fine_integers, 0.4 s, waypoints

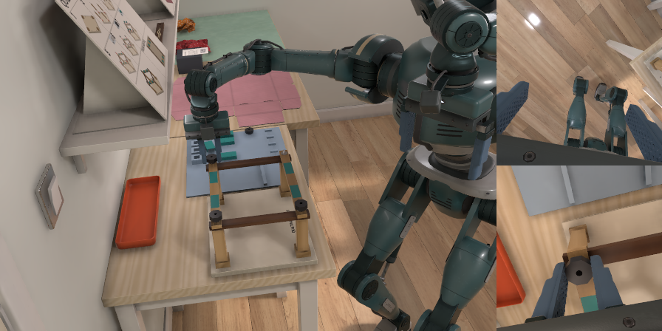R 489 -382 160, 0 0 -100, -82 57 0, 27. L 449 214 398, 0 0 -100, 0 -100 0, 110. Base. Camera 1086 547 840, -51 -66 -55, -76 65 -8
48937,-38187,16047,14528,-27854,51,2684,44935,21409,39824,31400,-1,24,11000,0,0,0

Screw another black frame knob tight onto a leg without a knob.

48974,-38279,15956,14393,-27926,50,3784,44960,21380,39805,31405,-1,13,11000,12,-11,-1
